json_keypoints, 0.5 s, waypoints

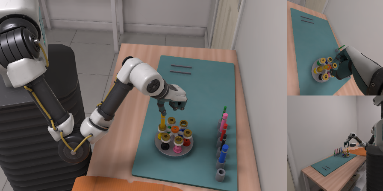R 448 -260 185, 1 -1 -100, 94 35 0, 17, tips 15 24 124, 15 69 126, 7 44 68, -10 41 60, -22 40 54. Base. Camera 191 -969 970, 16 70 -69, 97 -23 0
{"arm": {"points": [447.7, -258.9, 305.3, 431.3, -266.7, 185.3, 465.7, -253.9, 185.4], "thumb": [15.3, 24.4, 124.2], "index": [15.0, 68.6, 125.5], "middle": [6.7, 43.8, 67.6], "ring": [-10.4, 41.4, 59.5], "little": [-21.7, 39.8, 54.2]}, "base": [0.0, 0.0, 0.000]}

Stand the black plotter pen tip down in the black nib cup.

{"arm": {"points": [594.2, -350.8, 303.5, 577.0, -358.4, 183.4, 612.6, -345.1, 183.5], "thumb": [15.4, 23.4, 124.2], "index": [14.9, 69.3, 125.5], "middle": [6.3, 43.7, 72.5], "ring": [-10.1, 40.5, 65.4], "little": [-21.7, 39.5, 59.5]}}
